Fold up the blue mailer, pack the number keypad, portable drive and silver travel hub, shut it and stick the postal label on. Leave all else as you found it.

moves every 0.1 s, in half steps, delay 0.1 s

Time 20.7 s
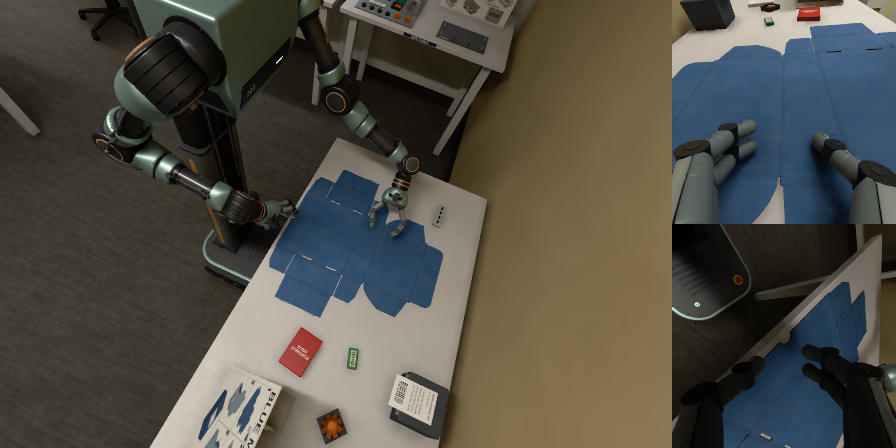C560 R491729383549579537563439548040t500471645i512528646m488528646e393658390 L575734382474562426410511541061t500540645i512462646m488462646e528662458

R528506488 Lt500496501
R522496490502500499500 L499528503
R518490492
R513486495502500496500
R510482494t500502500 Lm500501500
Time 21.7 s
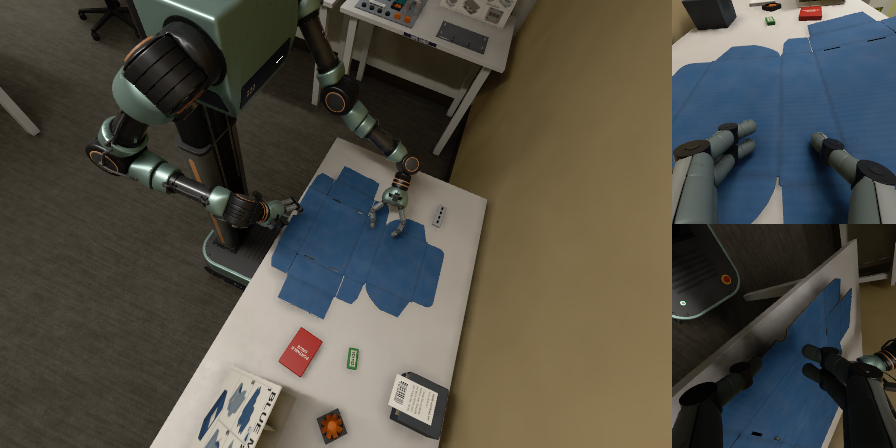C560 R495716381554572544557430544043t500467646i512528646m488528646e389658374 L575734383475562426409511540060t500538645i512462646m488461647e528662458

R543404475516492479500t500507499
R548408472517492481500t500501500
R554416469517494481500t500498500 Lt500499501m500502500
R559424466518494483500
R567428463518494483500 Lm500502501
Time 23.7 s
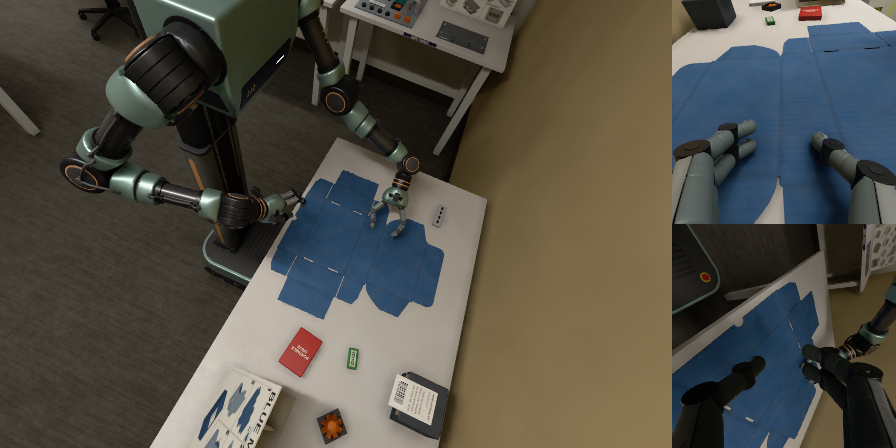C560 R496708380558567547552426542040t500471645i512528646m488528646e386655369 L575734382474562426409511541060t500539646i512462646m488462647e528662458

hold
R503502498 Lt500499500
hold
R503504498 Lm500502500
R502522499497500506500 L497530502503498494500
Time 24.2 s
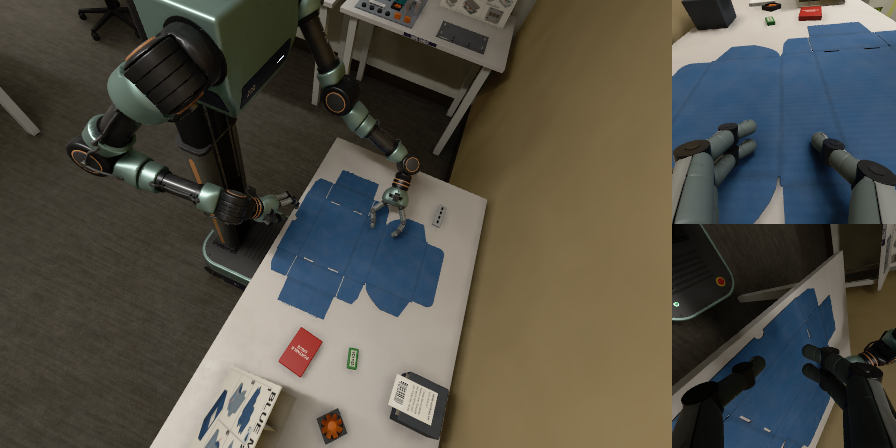C560 R492715382555571544555429544040t500471645i512528646m488528646e386655377 L575734382474562426409511541060t500539645i512462646m488462646e528662458

R501542497493500511500 L500532500503496494500
R502550499491502512500 L500532500504496495500
R501554497491502512500
R510554494493500509500 Lt500497501
R522550490 L496534500501496495500
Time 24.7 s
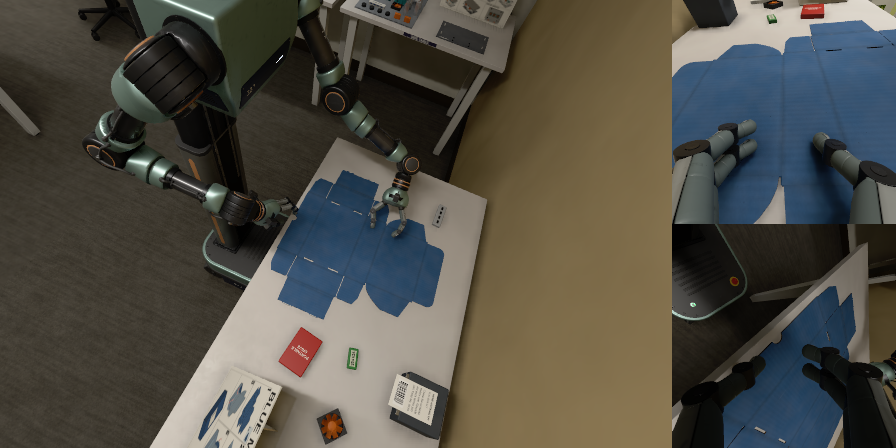C560 R490725382550578539561437548040t500471645i512528646m488528646e391658385 L576734382475563426409511540061t500541645i512462646m488463646e528662457

R527532487 Lt500496501
R530512487
R522498490
R520490491501500497500t500498501 L497534499t500496502m500501501
R517486493502500496500
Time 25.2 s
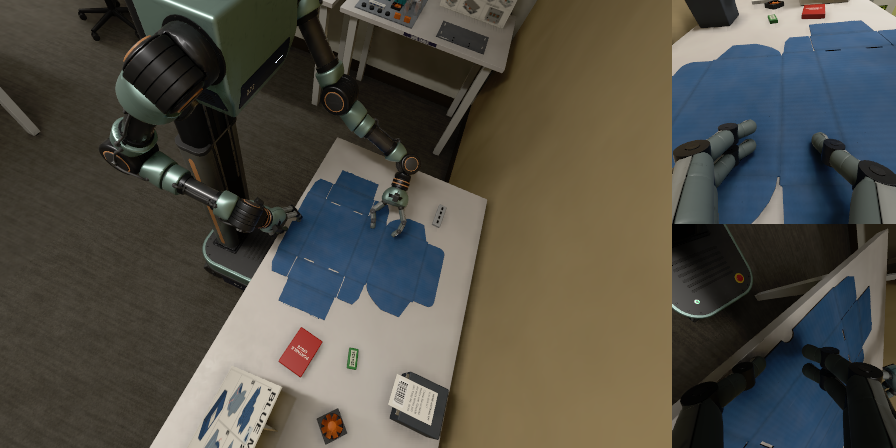C560 R494731380548579538563439549040t500471645i512528646m488528646e397663385 L575734382476563426409511539060t500539645i512462646m488461646e527662458

R513480495503498494500
R510462494504498491500t500504500
R511440491507496489500
R517418485511494484500t500506499
R524406481515494482500t500507499 Lt500497500
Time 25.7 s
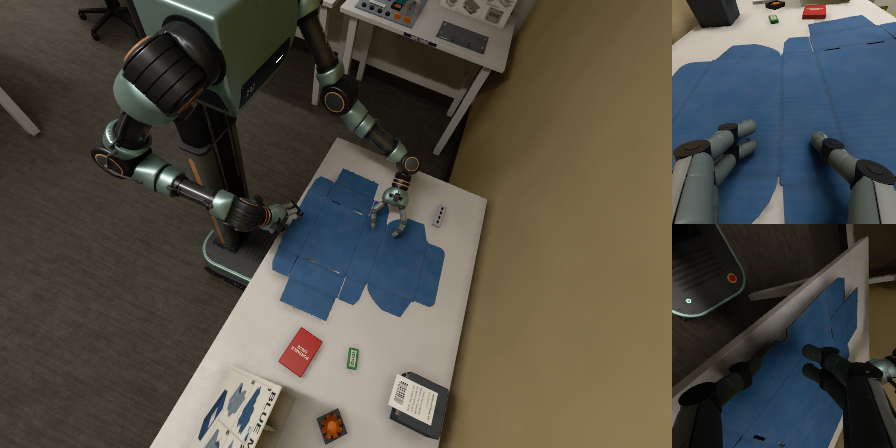C560 R495721380551574543558433547044t500467646i512528646m488528646e391660375 L576734382476563426408511539060t500539646i512462646m488462647e527662458

R536402479516494479500t500508499 Lm500502500
R546404475516494479500t500508499
R551410472517492481500t500501500
R555416470518492483500t500498500
R561424466518494483500t500497500
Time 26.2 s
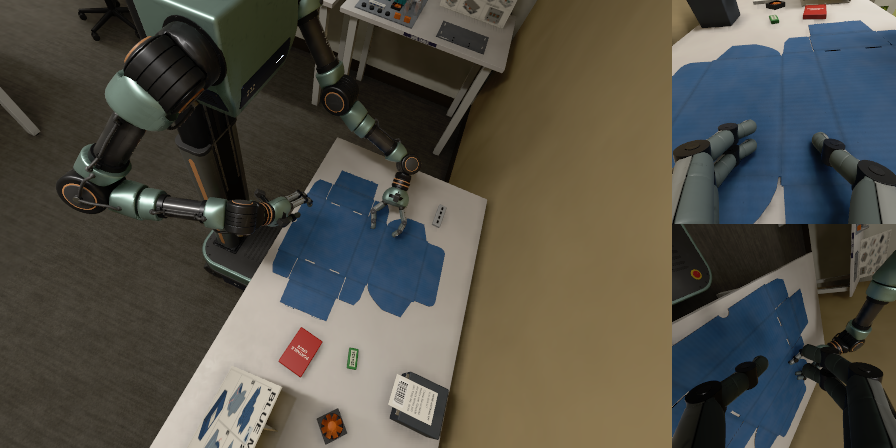C560 R503698375559560554544420540036t500474645i512528646m488528646e391655349 L576734382476563426408511538060t500540646i512462646m488462647e527662458

R569432464518494483500
R576440460518494483500
R577450462516494484500
R562466471512496488500
R533486485
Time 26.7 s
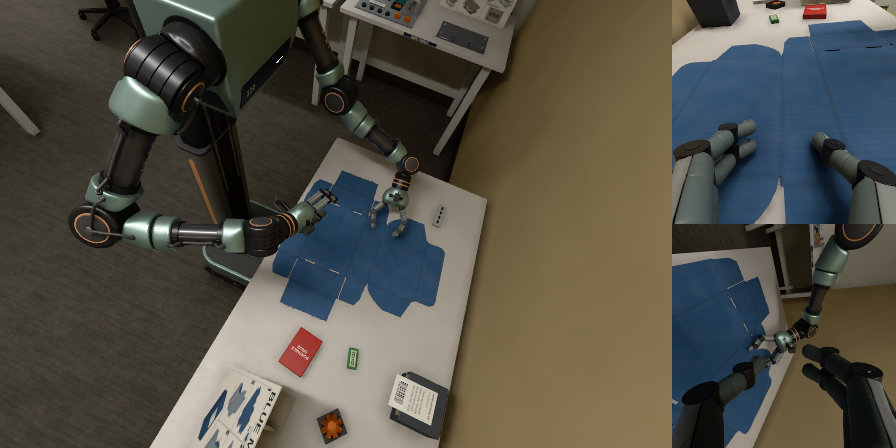C560 R522678365564539567527408528039t500471645i512528646m488528646e408659333 L576734382476563426408511538060t500540645i512462646m488462646e527663458

R488514507498502504500
R448540526488504512500 Lt500495500m500500501
R431554536484506516500
R435560536484508516500
R444568531485508518500 Lt500495501m500500501
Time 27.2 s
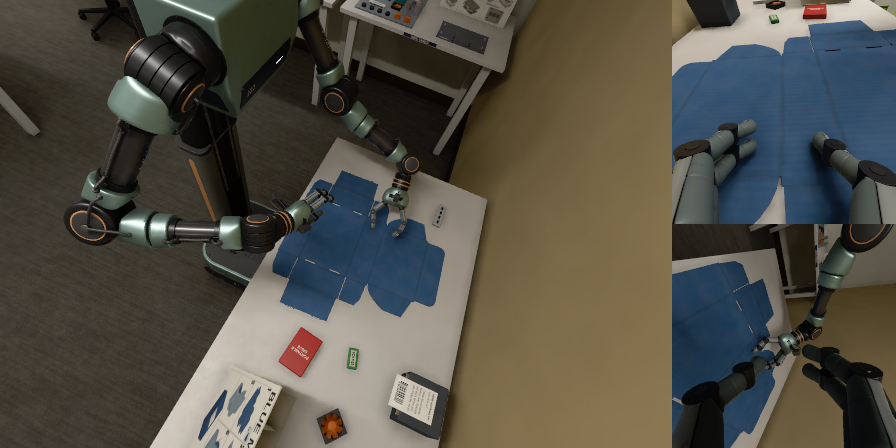C560 R512686370562548561534413534039t500471645i512528646m488528646e396654338 L576734382477563426408511538060t500540645i512462646m488462646e527663458

R450572529485506518500 Lt500495501
R453578527485504518500
R455582526485504518500
R456582524485506518500
R458576523487506517500
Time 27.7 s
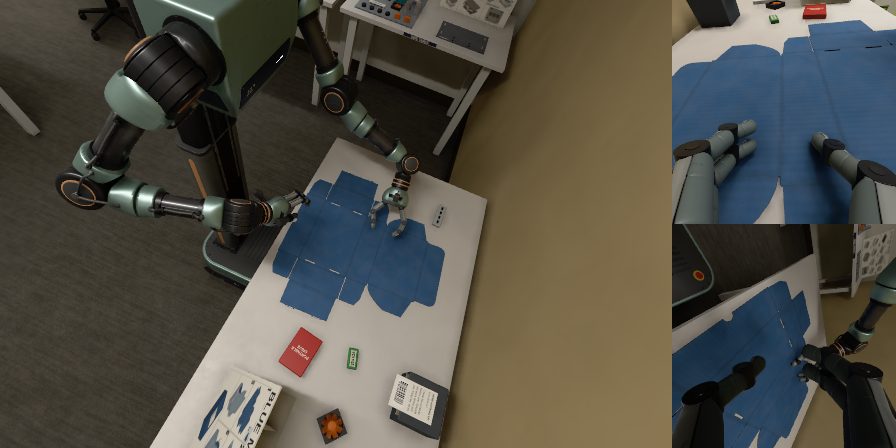C560 R497706378557565550549424543039t500471645i512528646m488528646e387656365 L576734382476563426408511538060t500539645i512462646m488462647e527663458

R478546513
R497516502499500505500
R505504497 Lm500501500
hold
R507500496500500500500
